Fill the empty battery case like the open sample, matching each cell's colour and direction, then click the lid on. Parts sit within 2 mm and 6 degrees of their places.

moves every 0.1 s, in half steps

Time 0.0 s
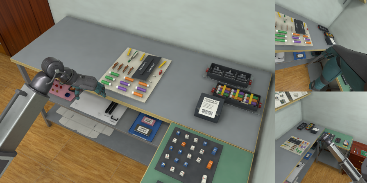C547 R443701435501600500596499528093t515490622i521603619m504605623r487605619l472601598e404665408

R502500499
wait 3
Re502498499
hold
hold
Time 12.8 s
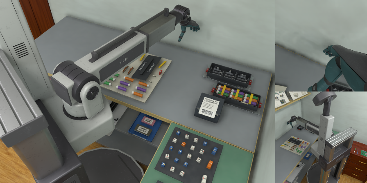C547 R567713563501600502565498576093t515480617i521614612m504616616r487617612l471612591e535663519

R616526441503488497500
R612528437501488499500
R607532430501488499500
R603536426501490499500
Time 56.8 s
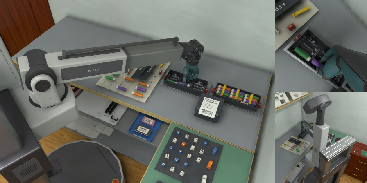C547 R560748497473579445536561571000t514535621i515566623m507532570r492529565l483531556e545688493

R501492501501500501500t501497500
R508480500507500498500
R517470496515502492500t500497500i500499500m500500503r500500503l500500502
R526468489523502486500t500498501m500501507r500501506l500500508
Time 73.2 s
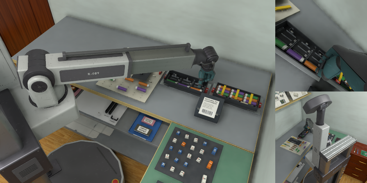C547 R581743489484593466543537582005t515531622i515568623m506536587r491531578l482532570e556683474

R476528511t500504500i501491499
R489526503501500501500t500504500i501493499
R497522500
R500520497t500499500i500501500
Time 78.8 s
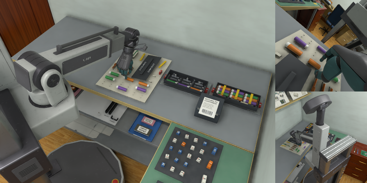C547 R481745513506599510454511412014t515525622i515572623m506536587r491532579l482532570e472687516

R506530487t500504500i500496500
R505528491t500504500i500495500
R504522496t500504500i500495500
Rt500504500i500495500
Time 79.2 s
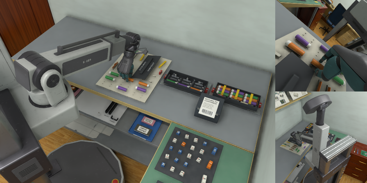C547 R481751511506599510454511412007t515529622i516566623m506536587r491532579l482532570e473691514

R503504500t500505500i500495500
Rt500505500i500495499
Rt500505499i500495499
Rt500502500i500501500
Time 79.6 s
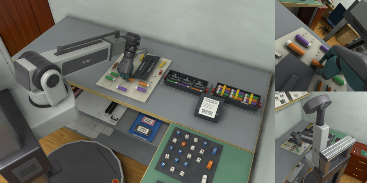C547 R481751511506599510454511412002t515533622i516563622m506536587r491532579l482532570e473692514

Rt501505498i501496499m500500499r500500498
Rt501509496i501491498m500499496r500499496l501500497
Rt502513495i502486497m500498496l502499496
Rm500498496r500499496
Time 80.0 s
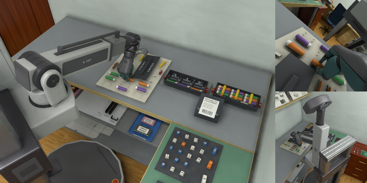C547 R481751511506599510454511412000t515534621i516562622m506535584r491531576l482532568e473692514

Rt501511496m500498496r500499496l502499496
Rm500499496r500499496l501499496
Rm500499496r500499496l501499496
Rm501499496r500499496l501500496
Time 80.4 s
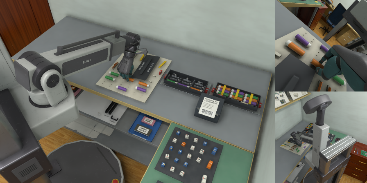C547 R481751511506599510454511412000t515534621i516561622m506533578r492530571l483530562e473692514

Rm501499496r500499496l501500497
Rm500499496r500499496l500500498
Rm500499496r500499496l500500498
hold
Rm500500497r500500496l500501499
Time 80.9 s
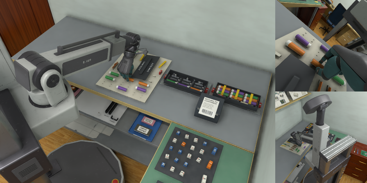C547 R481751511506599510454511412000t515534621i516561622m507532573r492528567l483530558e473692514

hold
hold
R503496500
R503490500
R506474500501498501500
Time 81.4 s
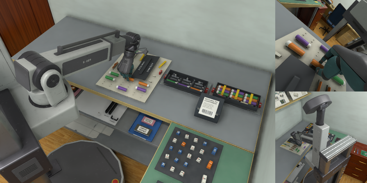C547 R482750511506599510454511412000t515533621i516561622m507532571r492528565l483531557e473691514

R513458498501494501500
R535448494501478501500
R559450492503458500500
R576456494506444500500
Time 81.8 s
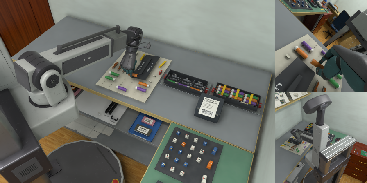C547 R488740510503599512469512406000t515533622i516561622m507532571r492528565l483531557e476682513

R585466496507436501500
R586480500507434501500
R585490505507434501500
R582496508507432501500
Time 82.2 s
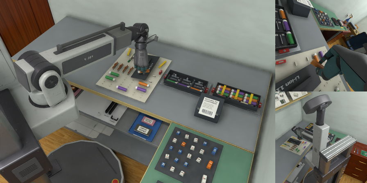C547 R505735511495598517514517403000t515533622i516561622m507532571r492528565l483531557e483677511

R578500509506432503500
R570502512506432503500
R567502515506432503500
R562500516504432504500
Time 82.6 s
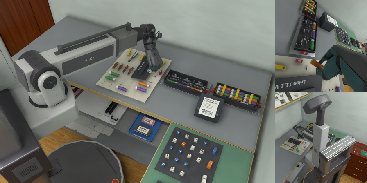C547 R518735513485598515553521418000t515533622i516561622m507532571r492528565l483531557e490677509

R557500514504432504500
R553500513504432504500
R547502513503432506500
R543502512502432504500
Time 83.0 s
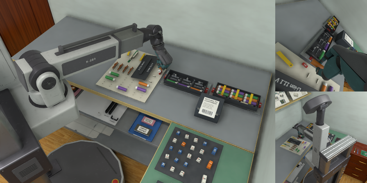C547 R529734515475597507585525453000t515533622i516561622m507532571r492528565l483531557e498676506

R537502510502432504500
R534500504500434506500
R531502501500434506500
R528502499499432504500
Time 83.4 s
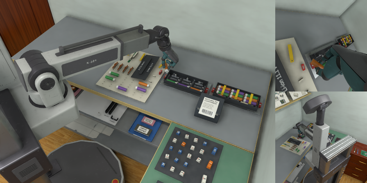C547 R536734516471595493596529498000t515533622i516561622m507532571r492528565l483531557e505676502

R525502496497432506500
R524502489497434506500
R523504486496432504500
R522512482494432503500
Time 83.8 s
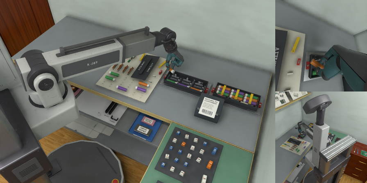C547 R542735514476594475582533547000t515533622i516561622m507532571r492528565l483531557e512676497

R520520481494434503500
R518524481497444503500
R515524481497452503500
R511520485497466500500
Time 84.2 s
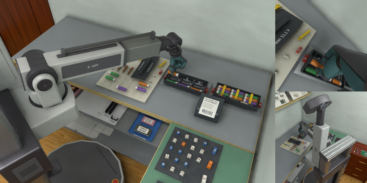C547 R546739510486593465558536573000t515533622i516561622m507532571r492528565l483531557e519680493

R509516490499478499500
R504508496500488500500
hold
R500500500t502513496m500500499r500501498l501500500
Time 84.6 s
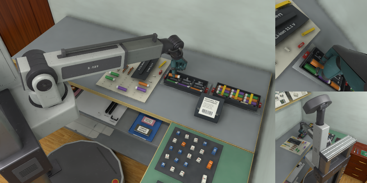C547 R547742508492592462546537580000t515533622i516561622m507532571r492528565l483531557e520681492

hold
hold
hold
R501514501499502499500
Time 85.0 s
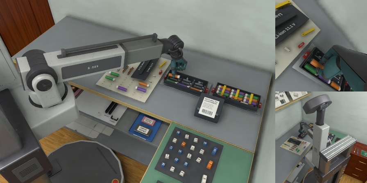C547 R547742508492592462547537580000t515533622i516560622m507532570r492529564l483531556e520681492

R499526501497504497500
R499530501
R499524501
R499514501
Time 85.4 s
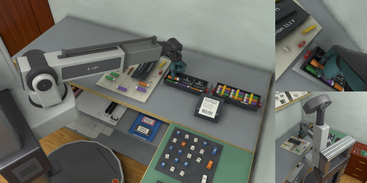C547 R547747508492592461548538579000t515533622i516560622m507532570r492529564l483531556e519686493

R499506501
R497500503
R497500503500500503500
R500500500505500510500
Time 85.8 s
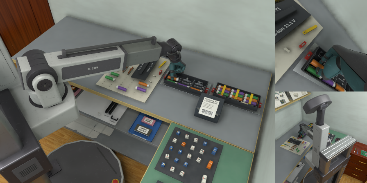C547 R546748509491592461548538579000t515533622i516560622m507532570r492529564l483531556e519687493

R504500498509500517500
R503500500506500514500
hold
hold
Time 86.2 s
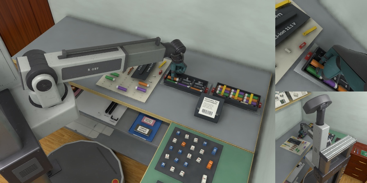C547 R546748509484592465545539580000t515533622i516560622m507532570r492529564l483531556e523687491

Rt502510497i501492498
R500500500t501503499i501497499r500500499
Rt500499500i500501500r500500501
Rr499500500
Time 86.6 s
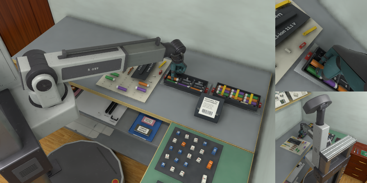C547 R546748509484592465545539580000t515532622i516561622m507532570r492529564l483531556e523687491

Ri500501500r500500499
Rt500499500i500501500r500500499
Rt500497500i499503501
Rt500498500
